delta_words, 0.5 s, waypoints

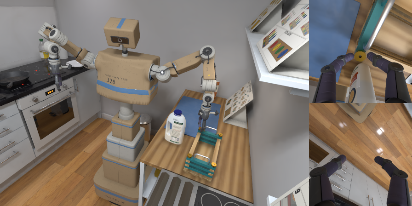R -558 506 1015, 0 100 0, 32 0 -95, 62, tips 0 -40 146, 0 39 147. L 359 709 940, 0 100 0, 0 0 -100, 28, tips 0 22 146, 0 -22 147. Base. Camera 837, 4 50 87, 100 -7 0

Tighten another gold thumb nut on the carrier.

R right 0 tipaway 0t500500500i500500500 L right 1 up 1 away 1 ccw 19 close 10t500499500i500509500 B500500500
